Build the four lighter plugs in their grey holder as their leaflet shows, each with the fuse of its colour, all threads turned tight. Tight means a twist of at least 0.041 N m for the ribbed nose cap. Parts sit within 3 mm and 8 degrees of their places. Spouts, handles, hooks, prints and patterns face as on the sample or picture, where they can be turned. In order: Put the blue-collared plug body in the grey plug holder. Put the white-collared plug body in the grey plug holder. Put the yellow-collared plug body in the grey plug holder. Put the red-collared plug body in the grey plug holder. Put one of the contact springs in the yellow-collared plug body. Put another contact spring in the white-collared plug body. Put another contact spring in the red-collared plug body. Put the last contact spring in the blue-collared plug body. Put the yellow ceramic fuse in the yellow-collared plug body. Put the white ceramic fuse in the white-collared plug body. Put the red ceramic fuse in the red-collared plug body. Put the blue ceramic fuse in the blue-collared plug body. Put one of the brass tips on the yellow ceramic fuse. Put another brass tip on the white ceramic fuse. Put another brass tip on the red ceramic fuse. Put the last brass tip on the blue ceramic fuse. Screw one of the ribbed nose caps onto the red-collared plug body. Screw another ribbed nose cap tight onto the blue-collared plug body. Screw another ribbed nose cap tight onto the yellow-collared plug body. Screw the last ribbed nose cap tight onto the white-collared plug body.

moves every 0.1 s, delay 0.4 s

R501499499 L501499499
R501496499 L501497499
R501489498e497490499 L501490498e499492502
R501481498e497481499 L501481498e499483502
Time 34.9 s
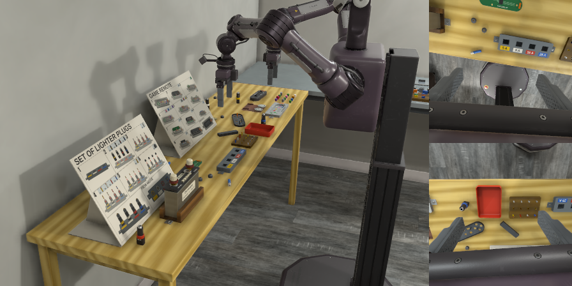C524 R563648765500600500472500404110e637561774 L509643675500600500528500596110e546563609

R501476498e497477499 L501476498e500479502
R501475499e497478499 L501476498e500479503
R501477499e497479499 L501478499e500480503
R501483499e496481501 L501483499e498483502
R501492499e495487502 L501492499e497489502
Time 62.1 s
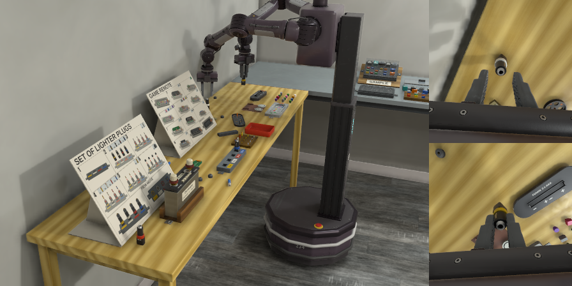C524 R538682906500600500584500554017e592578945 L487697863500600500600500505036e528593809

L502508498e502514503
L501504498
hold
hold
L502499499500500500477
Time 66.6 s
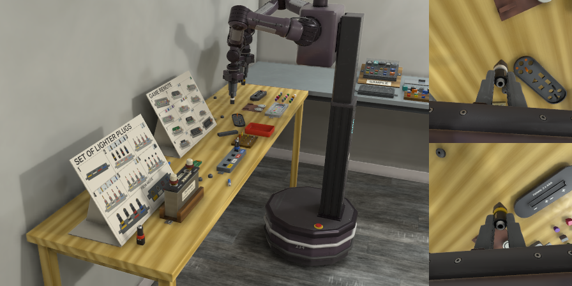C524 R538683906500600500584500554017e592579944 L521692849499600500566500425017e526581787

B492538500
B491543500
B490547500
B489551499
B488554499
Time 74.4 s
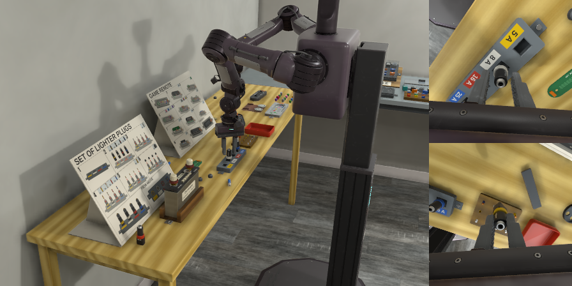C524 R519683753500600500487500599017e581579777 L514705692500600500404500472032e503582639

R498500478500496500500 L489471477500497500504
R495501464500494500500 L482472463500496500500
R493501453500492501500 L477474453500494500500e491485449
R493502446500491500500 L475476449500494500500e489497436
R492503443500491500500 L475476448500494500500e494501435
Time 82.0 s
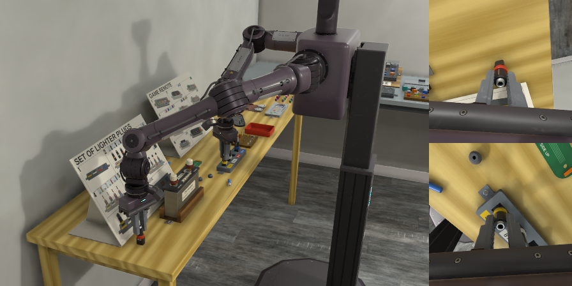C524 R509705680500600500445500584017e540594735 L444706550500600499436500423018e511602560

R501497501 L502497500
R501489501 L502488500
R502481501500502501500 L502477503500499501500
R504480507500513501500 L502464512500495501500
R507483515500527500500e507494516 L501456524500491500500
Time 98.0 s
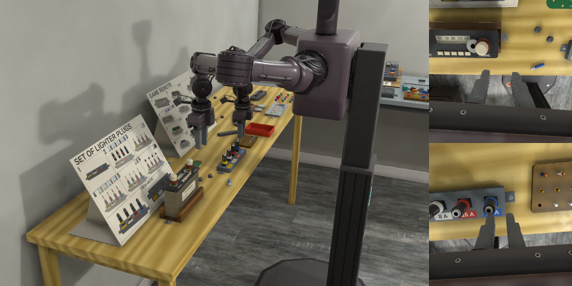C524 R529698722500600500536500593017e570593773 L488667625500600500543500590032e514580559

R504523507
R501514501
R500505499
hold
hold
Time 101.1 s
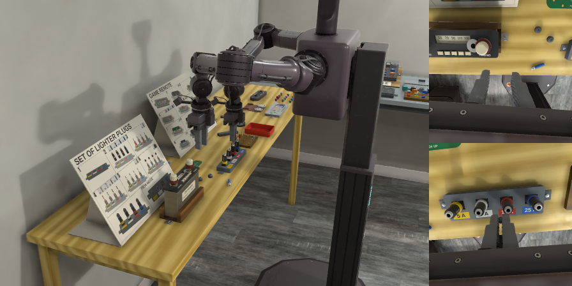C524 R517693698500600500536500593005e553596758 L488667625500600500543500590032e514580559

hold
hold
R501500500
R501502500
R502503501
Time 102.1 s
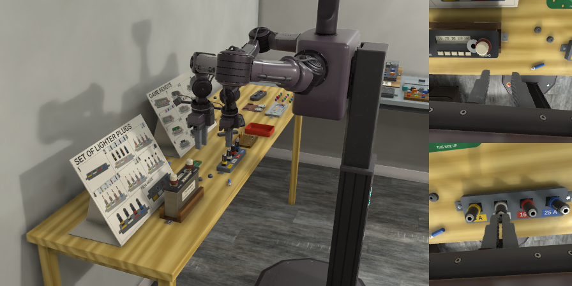C524 R514696692500600500536500593005e548598751 L488667625500600500543500590032e514580559

R501503501
R501501501
hold
hold
hold
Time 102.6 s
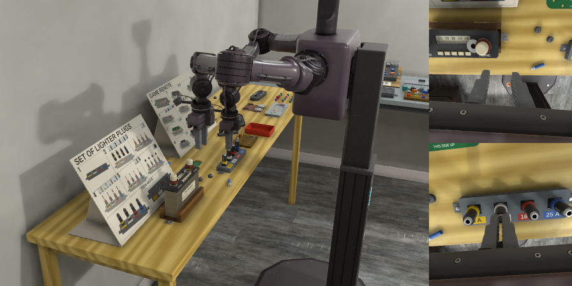C524 R514699692500600500536500593005e548600750 L488667625500600500543500590032e514580559

hold
R502499501
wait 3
R501500501500500500512
hold
hold
R502499500
hold
hold
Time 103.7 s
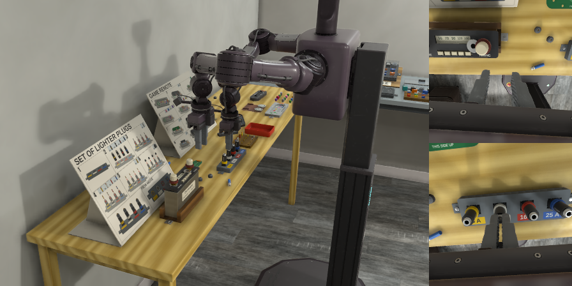C524 R514699692500600500536500593005e548600750 L488667625500600500543500590032e514580559

R502496503
R504490507
R510489518
R518494533
R523499544e529493534
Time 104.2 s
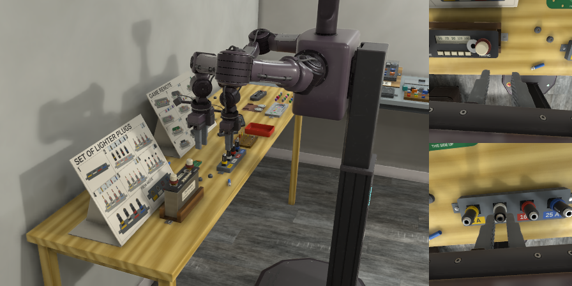C524 R514699692500600500536500593017e548600750 L488667625500600500543500590032e514580559

R526502549e535495535
R527505550e539496534
R526506550
R525506550
R526508550
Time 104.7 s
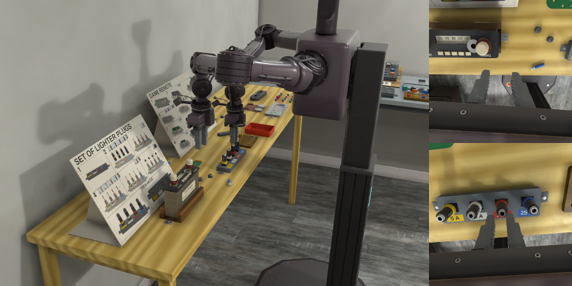C524 R520696706500600500536500593017e557596762 L488667625500600500543500590032e514580559

R526510549
R525514548
R520519538
R512525522
R505524509
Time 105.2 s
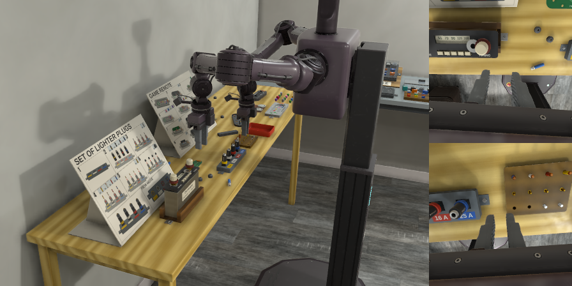C524 R534699734500600500536500593017e581595780 L488667625500600500543500590032e514580559

R502517502
R501509499e498509499
hold
hold
hold
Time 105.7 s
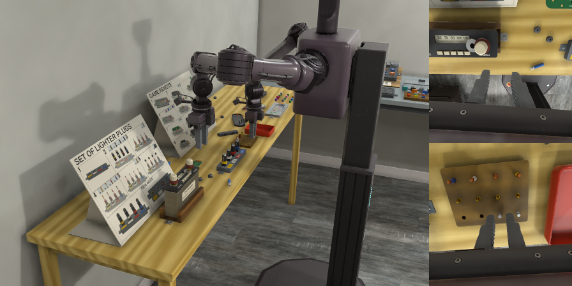C524 R542711752500600500536500593017e594600784 L488667625500600500543500590032e514580559

hold
hold
hold
R500499499
hold
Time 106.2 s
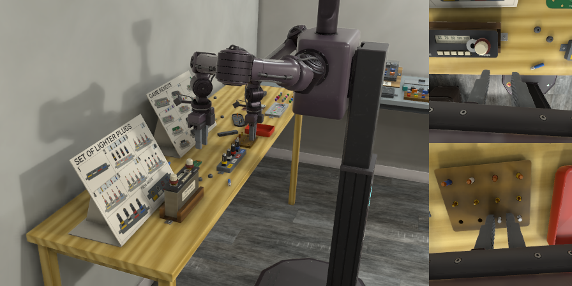C524 R542713751500600500536500593017e594602784 L488667625500600500543500590032e514580559

hold
hold
R501500499500500500490
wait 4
R501499500500500500497
hold
hold
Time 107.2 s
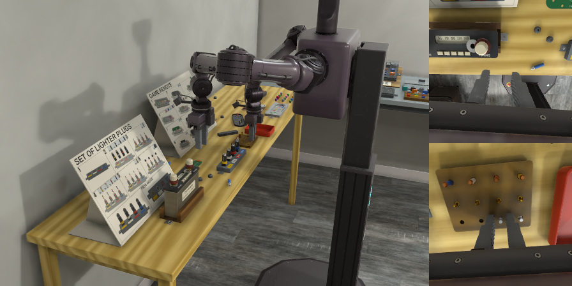C524 R542713751500600500536500593015e594602784 L488667625500600500543500590032e514580559

R500494499500500500508
R500484499
R496473491
R489466476
R482469462500500500500
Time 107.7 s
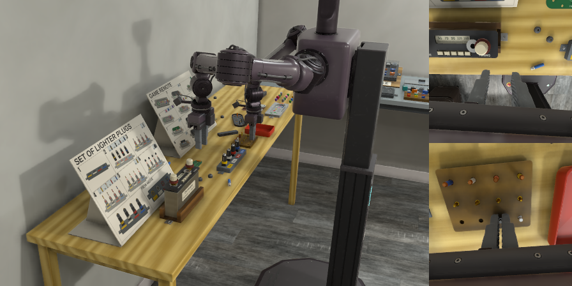C524 R542713751500600500536500593004e594602784 L488667625500600500543500590032e514580559

R476479452e454494485
R472487446e445496477
R472489445
R474490446
R476491449
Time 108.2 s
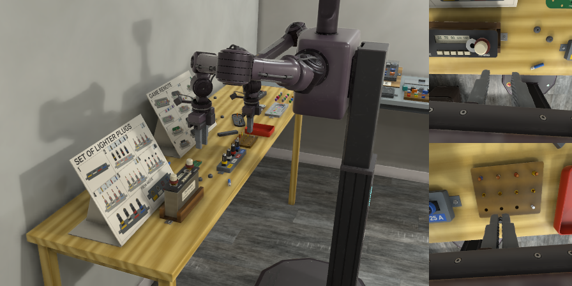C524 R537700742500600500536500593005e589598783 L488667625500600500543500590032e514580559

R481496459
R488504473
R494507488
R499504497
hold
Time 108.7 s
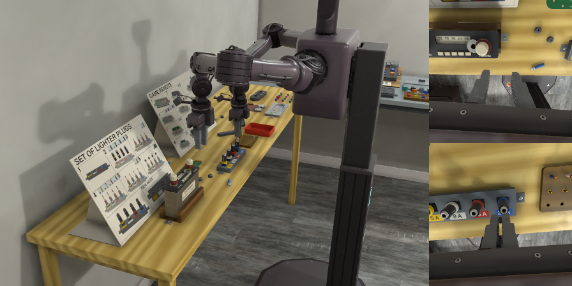C524 R522694712500600500536500593005e562597767 L488667625500600500543500590032e514580559

hold
hold
hold
hold
hold
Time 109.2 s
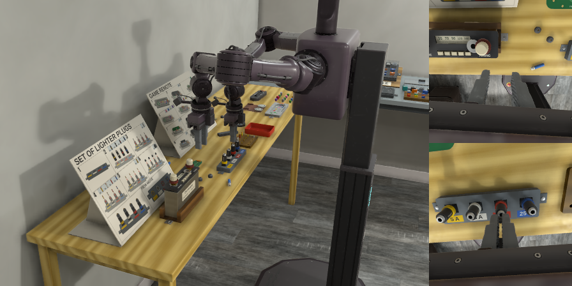C524 R519695704500600500536500593005e556599761 L488667625500600500543500590032e514580559

hold
R501501502
R501503502
R501505501
R502505500
R502505500
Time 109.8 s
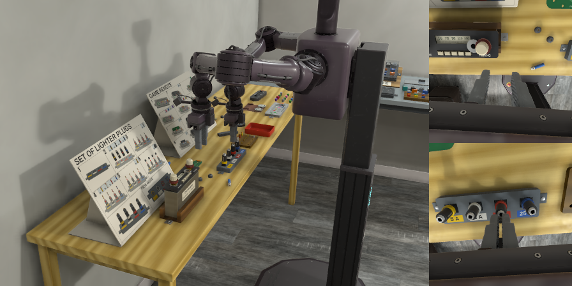C524 R519695704500600500536500593005e556599761 L488667625500600500543500590032e514580559

R501505501
R501504501
hold
hold
hold
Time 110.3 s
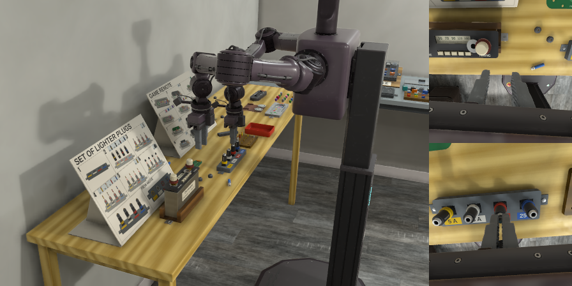C524 R519698704500600500536500593005e556601761 L488667625500600500543500590032e514580559

R501499500500500500512
hold
hold
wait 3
R503496504
R506490509
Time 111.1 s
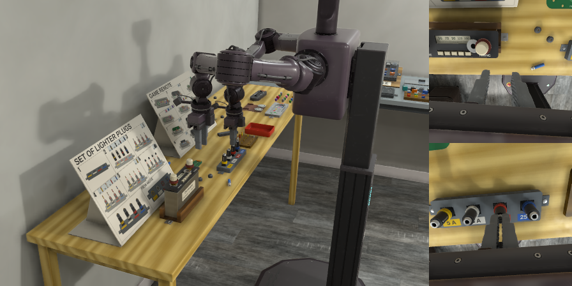C524 R519699704500600500536500593007e556601761 L488667625500600500543500590032e514580559

R512490521e515489516
R520497538
R526503549
R528506553
R529508554
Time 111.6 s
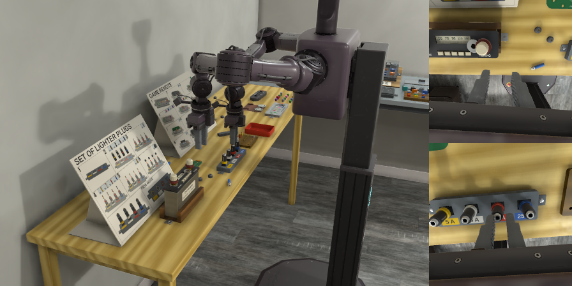C524 R519697706500600500536500593017e557600763 L488667625500600500543500590032e514580559

R529508554e549497523
R528509553e548498517
R527511553e545500512
R524517544
R515524528
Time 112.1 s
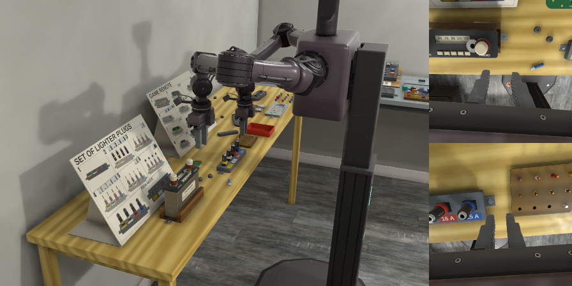C524 R532699732500600500536500593017e579598779 L488667625500600500543500590032e514581559

R508525513
R503519504
R500510500
R500503499
hold
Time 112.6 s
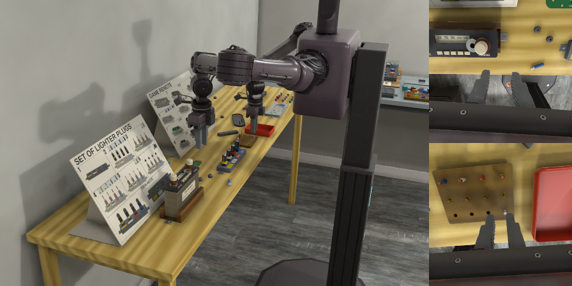C524 R544708757500600500536500593017e601599785 L488667625500600500543500590032e514580559

hold
hold
hold
hold
R500499499
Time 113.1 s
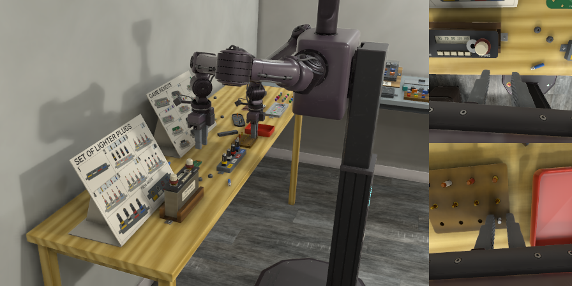C524 R545713758500600500536500593017e599601785 L488667625500600500543500590032e514580559

hold
hold
hold
R501499499500500500490
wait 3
R501500500
hold
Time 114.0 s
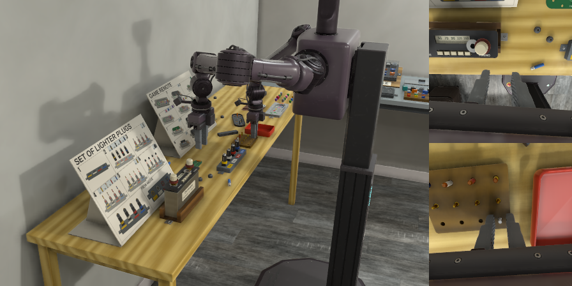C524 R545713758500600500536500593017e599601785 L488667625500600500543500590032e514580559

R501495500500500501497
R501485499
R497475492
R491467481500500500508
R484468468e474489496
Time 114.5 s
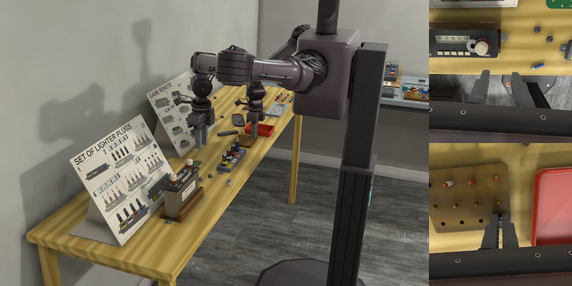C524 R545713758500600500536500593004e599601785 L488667625500600500543500590032e514580559

R478478457e457491491
R475486451
R474488448
R475490450
R477492453
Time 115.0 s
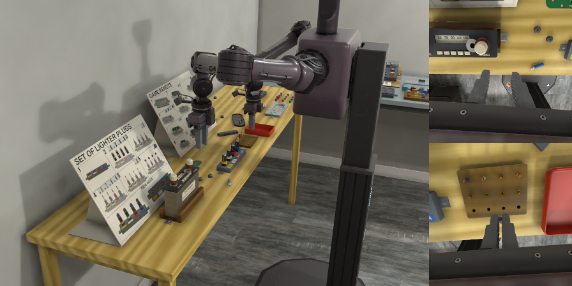C524 R539699748499600500536500593004e597597785 L488667625500600500543500590032e514580559

R482496463
R489504477
R495507489
R499504498500500500500
hold
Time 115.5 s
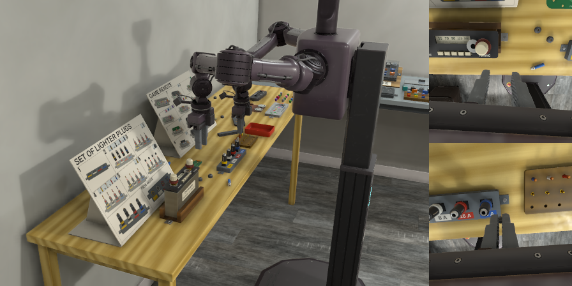C524 R525693720500600500536500593005e571596774 L488667625500600500543500590032e514580559

hold
R502499500
R501500500
R501503501
R501505501
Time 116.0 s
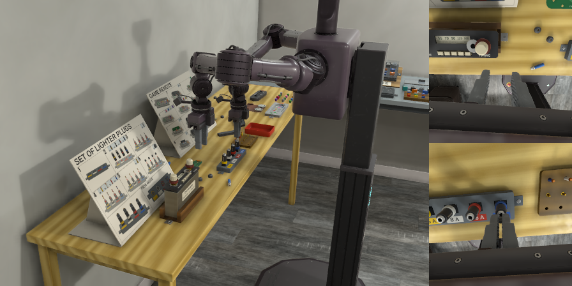C524 R523696716500600500536500593005e565598770 L488667625500600500543500590032e514580559

R501505501e497499498
R501505501
R501505500
R501503500
hold
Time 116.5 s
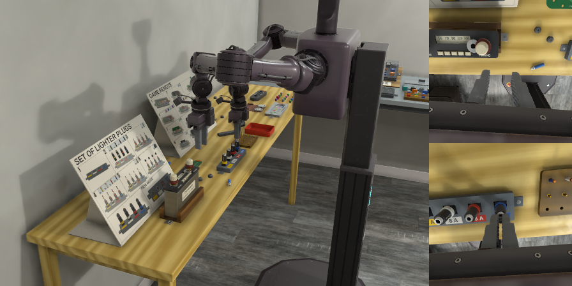C524 R523697716500600500536500593005e565599770 L488667625500600500543500590032e514580559

hold
R502500500
hold
R501500500500500500512
hold
R501499500
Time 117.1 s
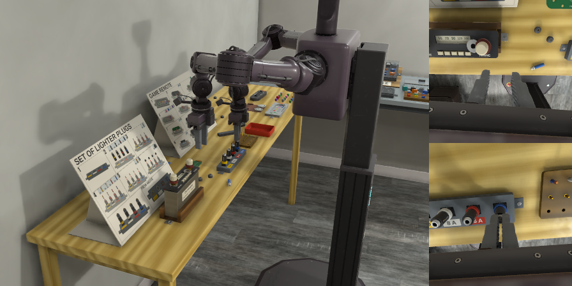C524 R523699716500600500536500593005e564599769 L488667625500600500543500590032e514580559

hold
hold
hold
R502496504
R503490510
R505491524
